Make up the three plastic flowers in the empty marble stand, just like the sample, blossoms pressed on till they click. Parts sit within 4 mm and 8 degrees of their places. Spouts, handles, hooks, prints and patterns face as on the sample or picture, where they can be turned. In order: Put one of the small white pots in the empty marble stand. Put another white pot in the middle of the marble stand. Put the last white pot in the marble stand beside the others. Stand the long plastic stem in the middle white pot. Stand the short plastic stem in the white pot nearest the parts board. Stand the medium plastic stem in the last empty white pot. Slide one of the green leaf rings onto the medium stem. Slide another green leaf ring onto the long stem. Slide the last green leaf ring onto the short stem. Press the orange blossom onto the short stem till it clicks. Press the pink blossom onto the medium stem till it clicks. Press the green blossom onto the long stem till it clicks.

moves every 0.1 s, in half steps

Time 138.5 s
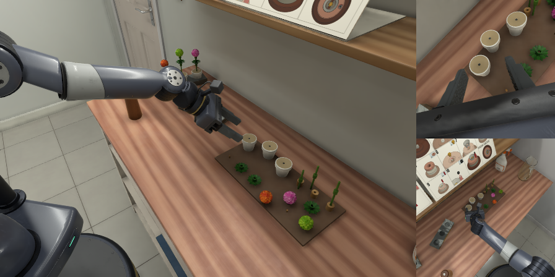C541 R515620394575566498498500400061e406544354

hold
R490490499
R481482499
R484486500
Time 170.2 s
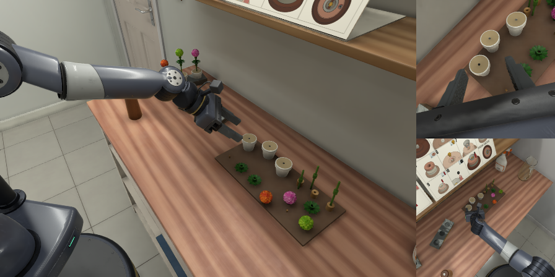C541 R515620394575566498498500400061e406544354

R488490500
R481484499
R486486499
R495496498
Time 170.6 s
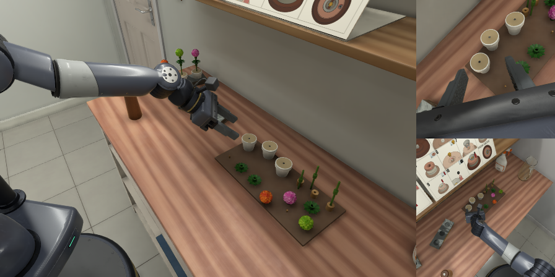C541 R512618394575566498498500400061e403543353

R508506498
R515512498
R512510498
hold
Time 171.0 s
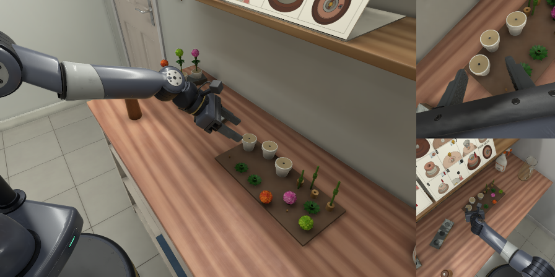C541 R515620394575566498498500400061e406544354

R499498498
hold
R497498499
R488490500
R481484499
R486486499
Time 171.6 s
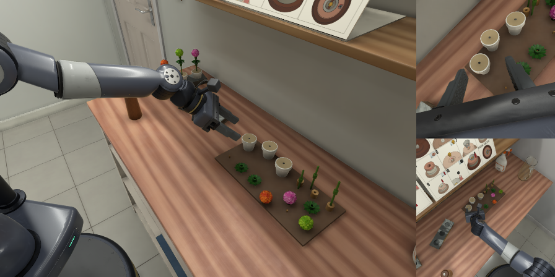C541 R513618394575566498498500400061e404543353

R497496499
R509506500
R515512498
R511510499
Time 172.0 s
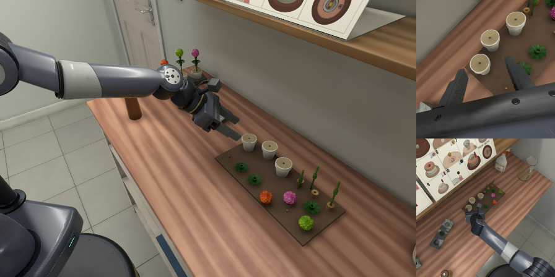C541 R514619394575566498498500400061e405544354

R503502498
hold
hold
R487490498
R481484499
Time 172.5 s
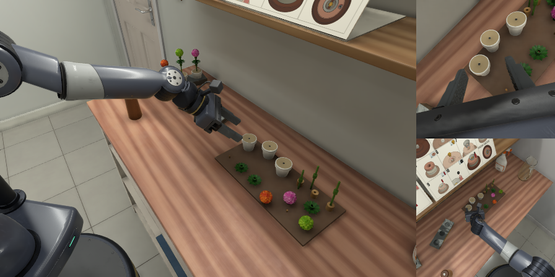C541 R514619394575566498498500400061e405544353

R486486499
hold
R508506498
R515512498
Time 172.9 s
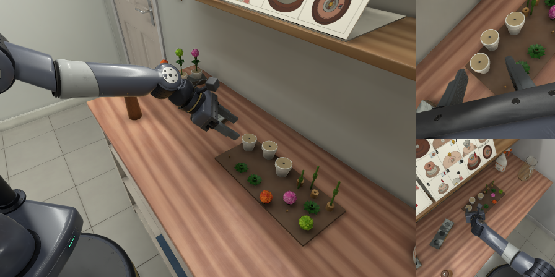C541 R513618394575566498498500400061e404543353

R511510499
R503502498
hold
hold
R488490500
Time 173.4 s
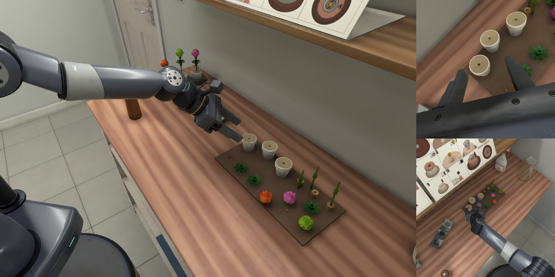C541 R515620394575566498498500400061e406544354

R481484499
R486486499
hold
R508506498
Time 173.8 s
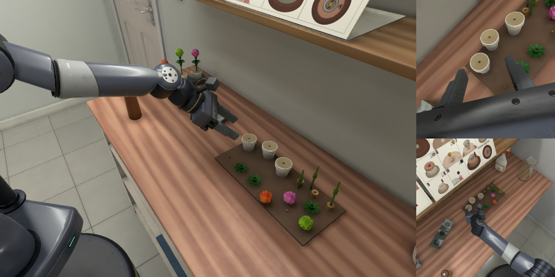C541 R513618394575566498498500400061e403543353

R515512498
R511510499
hold
R499498498
hold
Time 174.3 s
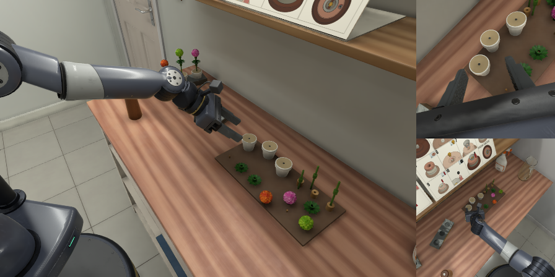C541 R515620394575566498498500400061e406544354

R497498499
R490490499
R483484498
R486486499
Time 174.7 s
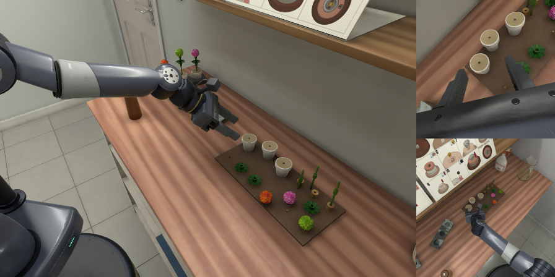C541 R513618394575566498498500400061e404543353

R496496500
R508506498
R515512498
R511510499
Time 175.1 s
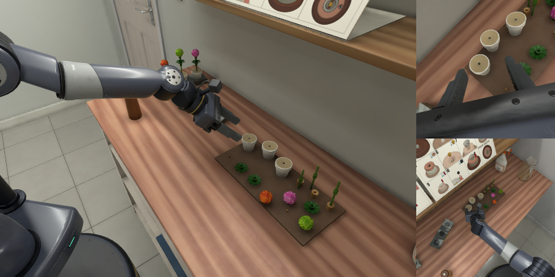C541 R515620394575566498498500400061e405544353

hold
hold
R490490499
R483484498
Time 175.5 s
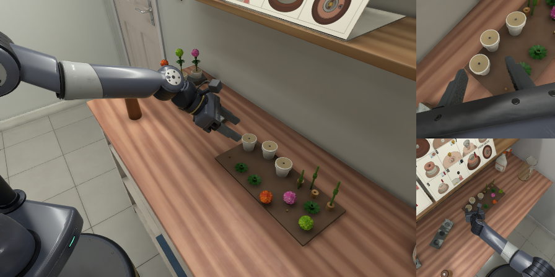C541 R514619394575566498498500400061e405544353

R486486499
hold
R508506498
R515512498
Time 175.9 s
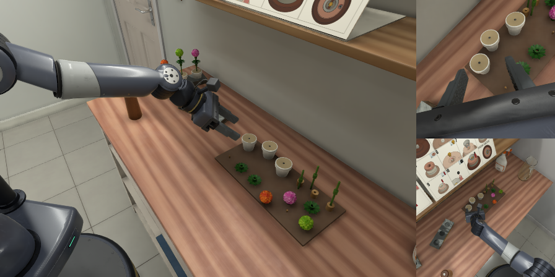C541 R514619394575566498498500400061e404543353

R512510498
R503502498
hold
hold
R488490500
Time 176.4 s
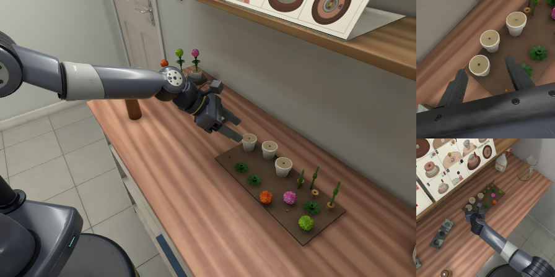C541 R515620394575566498498500400061e406544354

R481484499
R486486499
R496496500500498500500
R506506499
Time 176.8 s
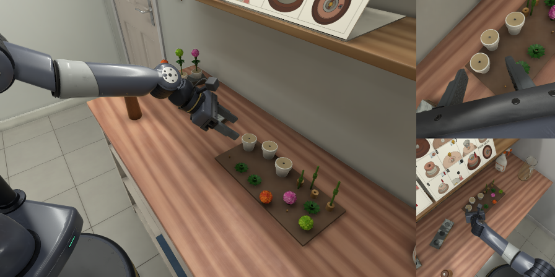C541 R513618394575566499498500400061e404543353

R514512497
R512510498
hold
hold
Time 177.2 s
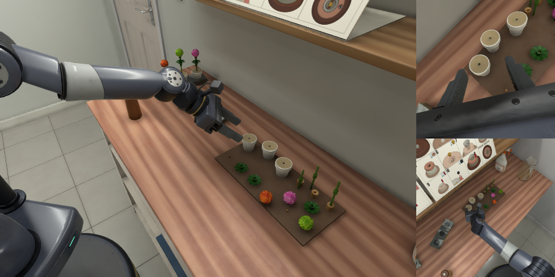C541 R515620394575566499499500400061e406544353

hold
R488490500
R481482499
R486484499
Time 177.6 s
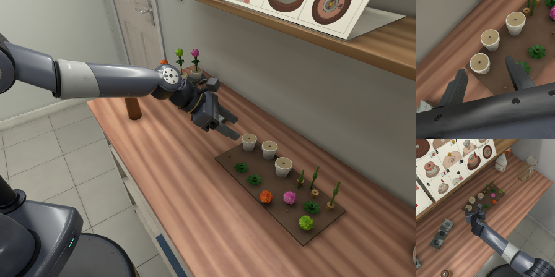C541 R513618394575566499499500400061e404543353

R496496500
R507506501
R515512498
R512510498500502500500
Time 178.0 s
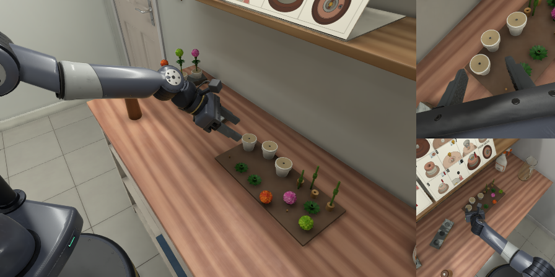C541 R515620394575566499499500400061e405544353

hold
R499498498
hold
R496496497
R488490500
R481484499
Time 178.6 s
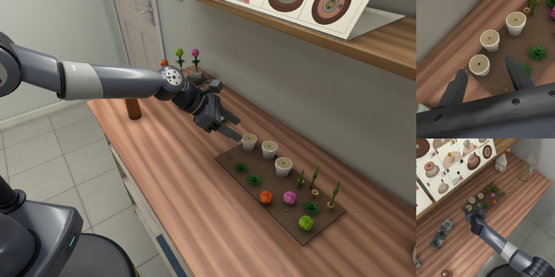C541 R514619394575566498498500400061e405544353

R486488499
R496496497
R508506498
R515512498
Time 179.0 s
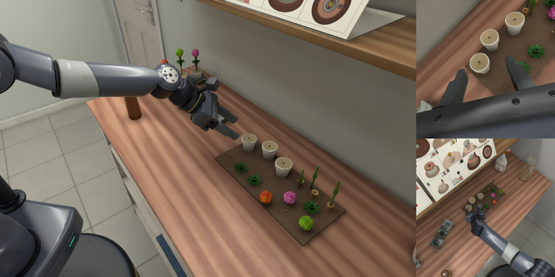C541 R513618394575566498498500400061e404543353

R512510498
R503502498
R499498498
hold
R497498499
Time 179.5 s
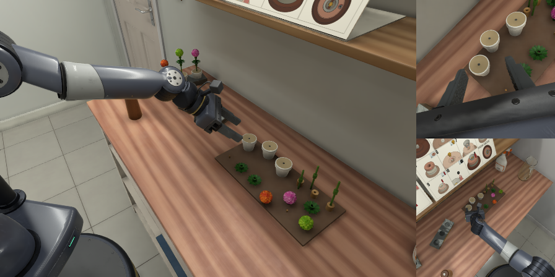C541 R515620394575566498498500400061e406544354

R488490500
R482484501
R486486499
R496496497
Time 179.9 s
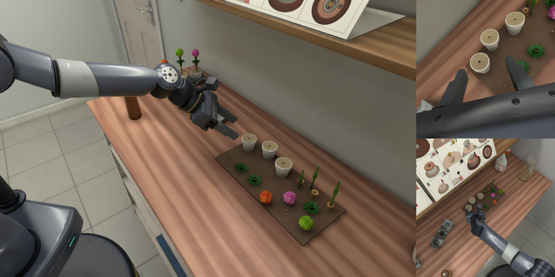C541 R512618394575566498498500400061e403543353

R508506498
R515514498
R513510499
R504502500
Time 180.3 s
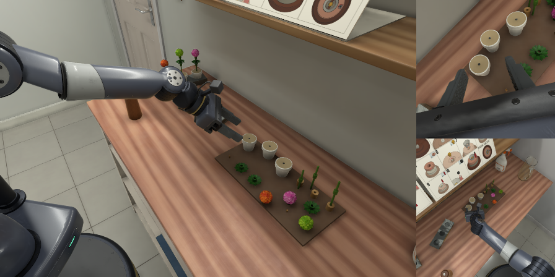C541 R515620394575566498498500400061e406544354

hold
hold
R487490498
R480482497
R486484499
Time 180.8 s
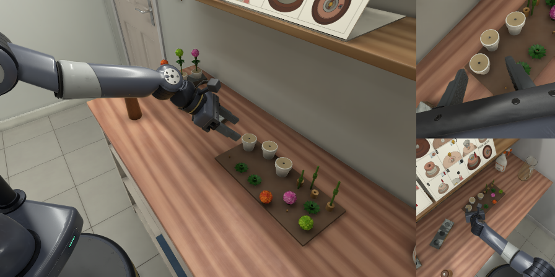C541 R513618394575566498498500400061e404543353

R497496499
R508508498
R514514497
R511510499
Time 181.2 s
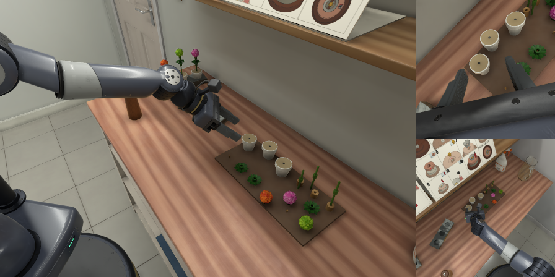C541 R514619394575566498498500400061e405544353

hold
hold
hold
R490490499
R481482499
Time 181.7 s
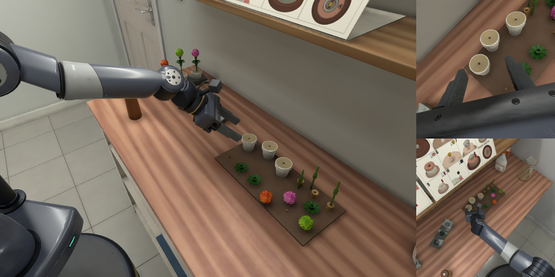C541 R514619394575566498498500400061e405544353

hold
hold
R508506498
R515512498502498499500
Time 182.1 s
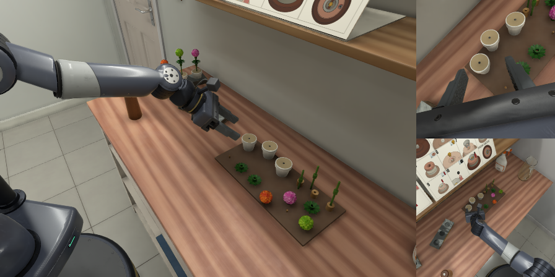C541 R514619394575566498498500400061e404543353

R512510498
R503502498
hold
hold
R490490499
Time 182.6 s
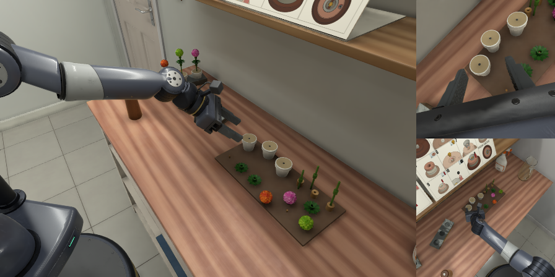C541 R515620394575566499499501400061e406544353

R481484499
R484486500500502500500
R495496498
R508506498
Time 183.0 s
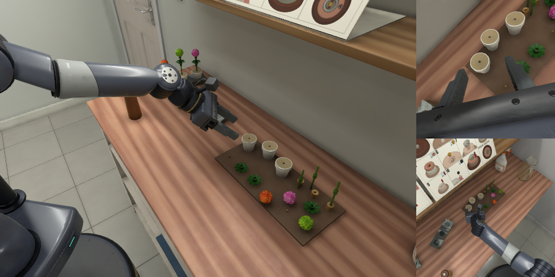C541 R513618394575566499498500400061e403543353

R515512498
R513510499
hold
hold
hold
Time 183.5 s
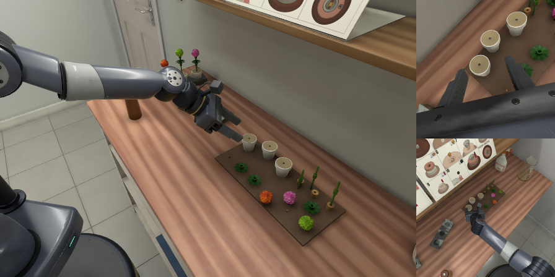C541 R515620394575566499498500400061e406544354

R487490498
R481484499
R484486500
R496496500
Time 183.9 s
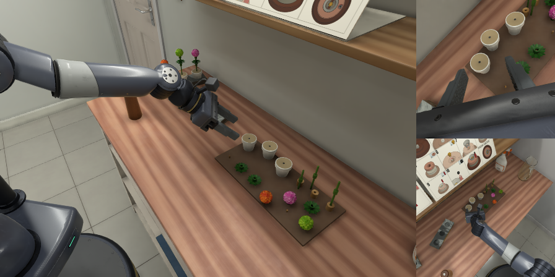C541 R513618394575566499498500400061e403543353

R508506498
R515512498
R512510498
hold
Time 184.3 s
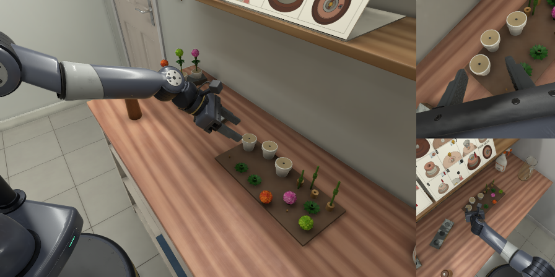C541 R515620394575566499498500400061e406544354

hold
hold
R488490500
R481484499
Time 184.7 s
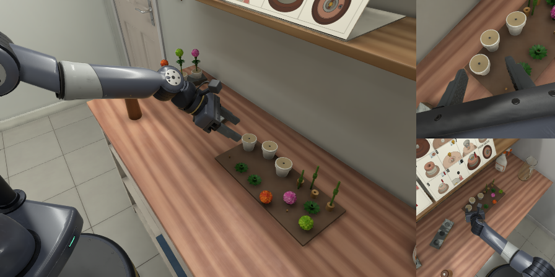C541 R514619394575566499498500400061e405544353

R484486500
R496496500
R508506498
R517512497
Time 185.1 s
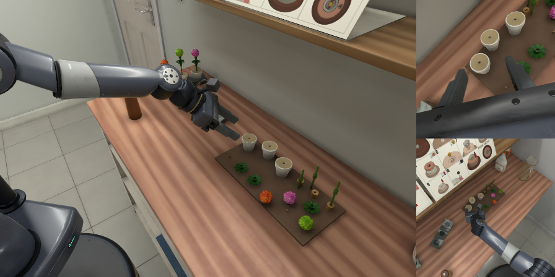C541 R514619394575566499498500400061e404543353

R512510498
hold
hold
R488490500
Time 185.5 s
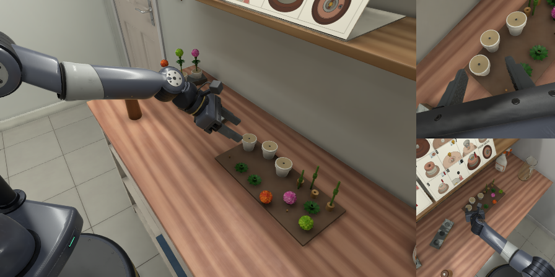C541 R515620394575566499498500400061e406544353

R481482499
R484484500
R495496498498500501500
R508508498
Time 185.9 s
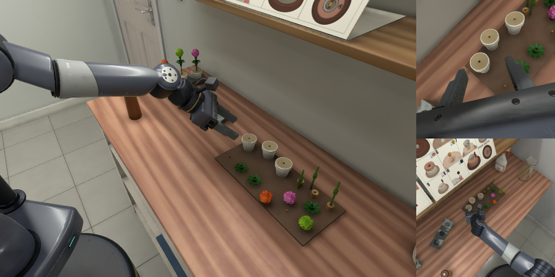C541 R513618394575566498498500400061e403543353

R517512497
R512510498
hold
hold
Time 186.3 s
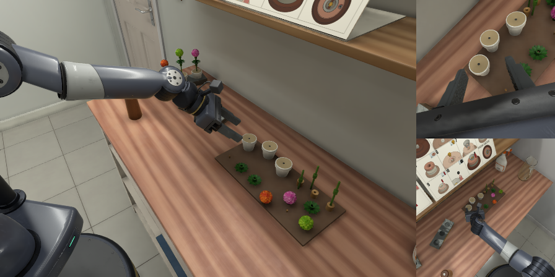C541 R515620394575566498498500400061e406544354

R488490500
R482482501
R486486499
hold
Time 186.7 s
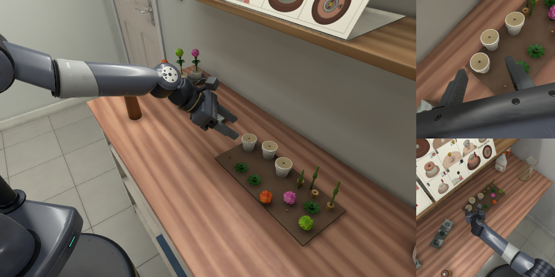C541 R512618394575566498498500400061e403543353

R508506498
R516512500
R513510499
R503502498
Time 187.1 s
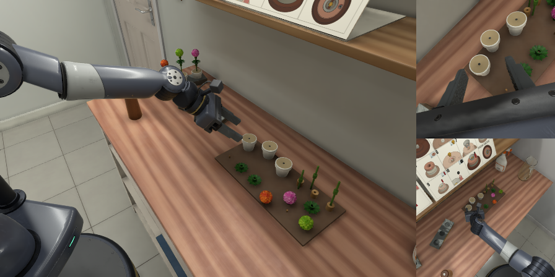C541 R515620394575566498498500400061e406544354

R499498498501500497500
hold
hold
R487490498
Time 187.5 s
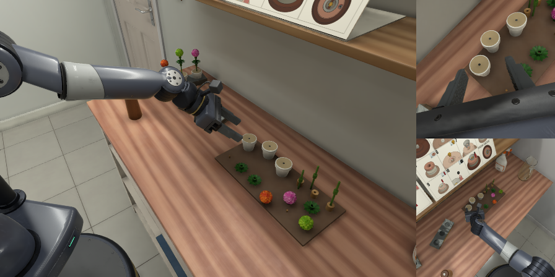C541 R515620394576565498498500400061e406544354

R480484497
R486486499
hold
R508506498501500502500
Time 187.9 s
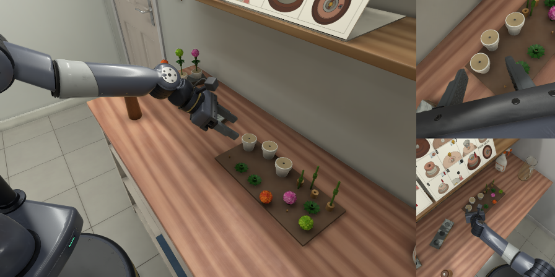C541 R513618394576565498498500400061e403543353

R515512498
R512510498
hold
R499498498
hold
R497498499
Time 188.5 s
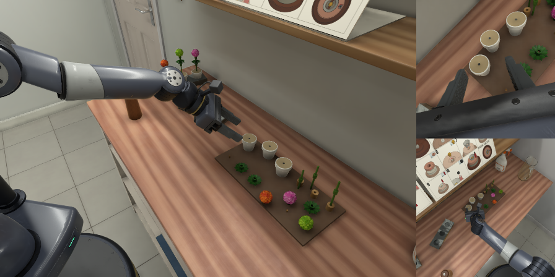C541 R515620394575566498498500400061e406544354

R488490500
R481484499
R486486499
R497496499
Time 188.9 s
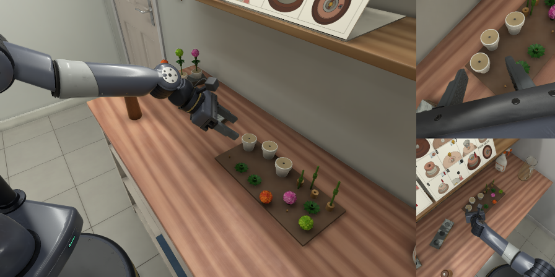C541 R512618394575566498498500400061e403542353

R509506500
R515514498
R512510498
R503502498
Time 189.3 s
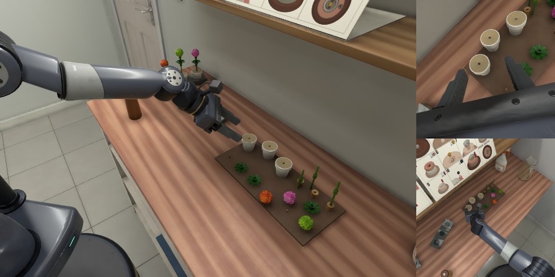C541 R515620394575566498498500400061e406544354

hold
hold
R490490499
R481484499
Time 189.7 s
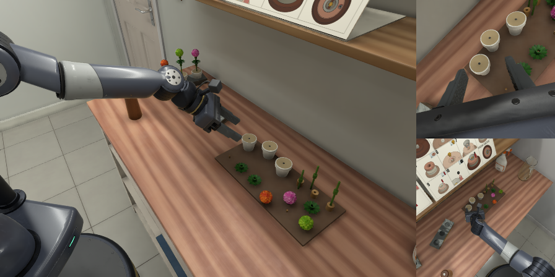C541 R514619394575566498498500400061e405544353

R484486500
R496496497
R508506498
R515512498
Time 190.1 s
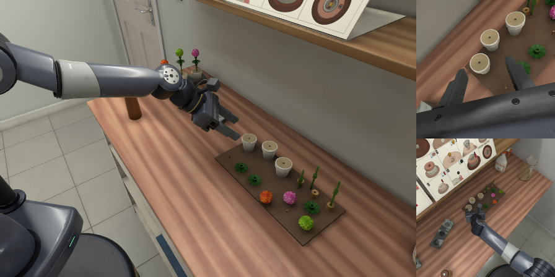C541 R514619394575566498498500400061e404543353

R512510498
hold
hold
hold
R488490500
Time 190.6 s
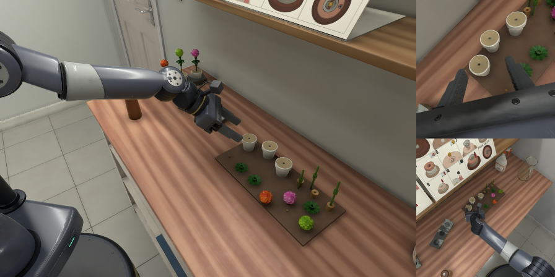C541 R515620394575566498498500400061e406544354

R482484501
R484486500
R495496498
R508506498
